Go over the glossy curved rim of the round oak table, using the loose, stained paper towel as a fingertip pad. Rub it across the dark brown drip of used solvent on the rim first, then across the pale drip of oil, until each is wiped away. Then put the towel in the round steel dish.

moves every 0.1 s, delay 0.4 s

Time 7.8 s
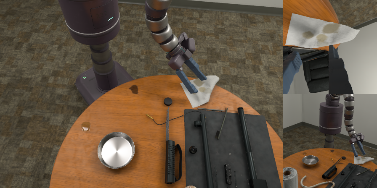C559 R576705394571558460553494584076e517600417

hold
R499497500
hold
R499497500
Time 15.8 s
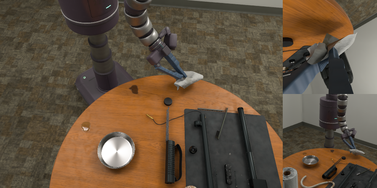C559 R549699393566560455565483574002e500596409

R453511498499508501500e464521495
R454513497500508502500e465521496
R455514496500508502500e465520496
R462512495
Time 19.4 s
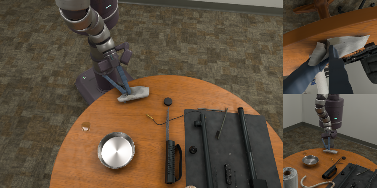C559 R487714379541563434589488544002e447617398

R496500521501498500500
R481500513501502500500
R470500502501506500500
R466500492500509500500
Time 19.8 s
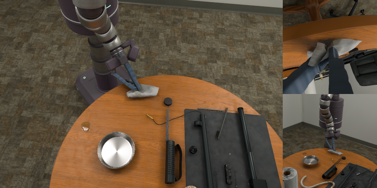C559 R497714386548563439584488553002e458617400

R470500484500509500500
R478501479500508500500
R493501479
R507500483499501501500
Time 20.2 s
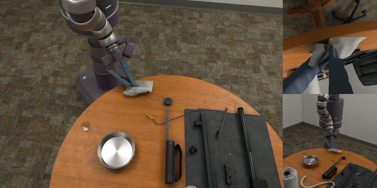C559 R489714389545564437587487549002e450620401

R521500490499497501500
R530500500499494500500
R534499511500492500500
R532499519501491500500
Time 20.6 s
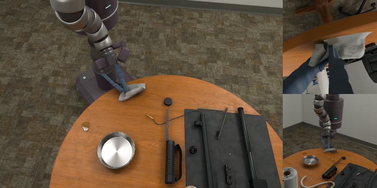C559 R482714381540563433590487541002e443619399

R523500523500492500500
R510500523500495500500
R495500519501498500500
R482500512501502500500
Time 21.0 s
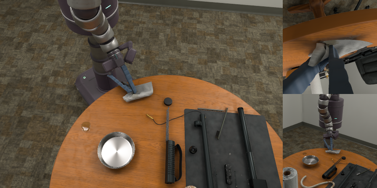C559 R494714382545563437586488549002e455617398

R471500501501506500500
R467500492501509500500
R470500483500509501500
R478501480500507501500
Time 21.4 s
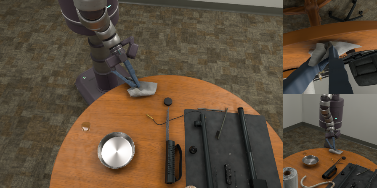C559 R495714390548563439584488553002e458619401

R492501482500504500500
R505500487499501500500
R518500494499497501500
R528500504499494501500
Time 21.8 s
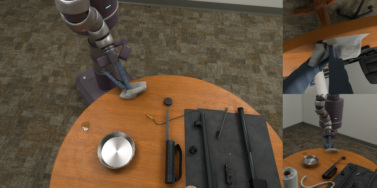C559 R483714385541563434589487543002e446620400

R533500513500492500500
R532500518500491500500
R524500519501492500500
R513500517501495500500
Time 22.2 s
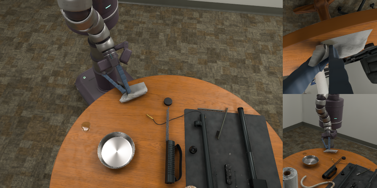C559 R486714380541563434589488544002e449618398

R499500512501499500500
R486500506501503500500
R474500497500506500500
R467500489500508500500
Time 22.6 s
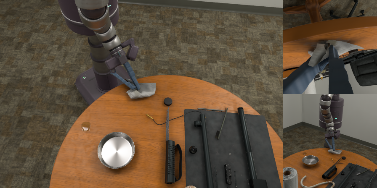C559 R497714387548563439584488553002e460618400

R469500484500509500500
R471500483500509500500
R470500483500509501500
R466501482500510501500
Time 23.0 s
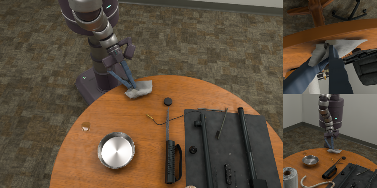C559 R490714387545563437587488549002e455619401

R465500481500511501500
R465500480500511501500
R466500478500510501500
R467500477499510501500
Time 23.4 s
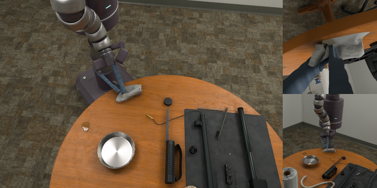C559 R477714379536563431592487537002e443619398

R468499476499509500500
R470499477499509501500
R478499481499506501500
R486499486500505501500
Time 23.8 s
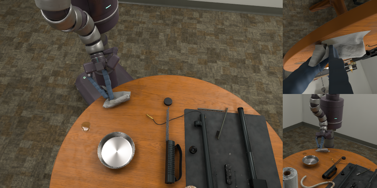C559 R463714370526563427596487523002e433617397

R493499493
hold
hold
hold
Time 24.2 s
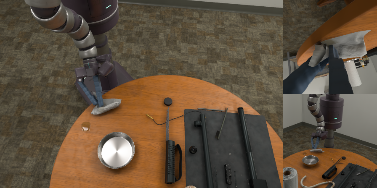C559 R452714361518562424598487513002e427615395

hold
hold
hold
R495499495499501500500
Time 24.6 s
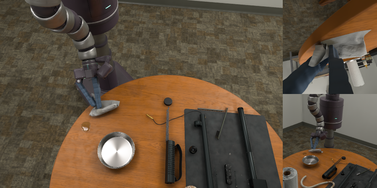C559 R451714360517562424599488511002e427614394

R487500482499503500500
R481500473499505500500
R480499470499505500500
R481499467499505501500
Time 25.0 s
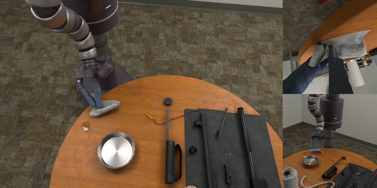C559 R451714360516562423599488511002e427614394

R483499467499505501500
R480498476499505501500
R474498487499506501500
R474498490500506500500
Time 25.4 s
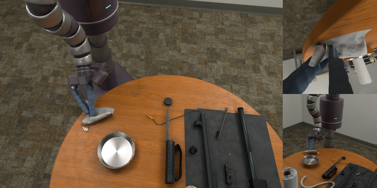C559 R443714348513560421599487506002e425612391

R481499483500504500500
R492499476499502501500
R505498476499500501500
R516498482499498501500
